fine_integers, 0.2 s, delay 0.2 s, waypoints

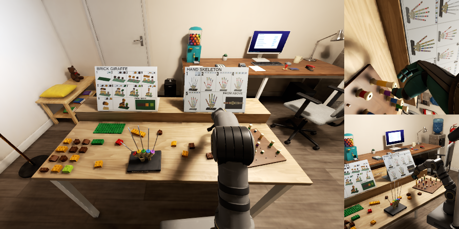R 587 -200 865, -2 -54 -84, 100 -5 1, 25, tips 13 20 104, 20 59 105, 5 58 105. Base. Camera 26 152 1415, 78 -6 -62, -7 -100 0
58743,-19964,86519,19480,18447,-5706,2537,1267,2049,10422,1970,5870,10514,523,5822,10486,0,0,0

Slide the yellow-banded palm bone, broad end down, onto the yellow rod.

58492,-20577,83788,19480,18453,-5711,2538,1275,2058,10417,1969,5892,10518,523,5754,10490,26,49,0
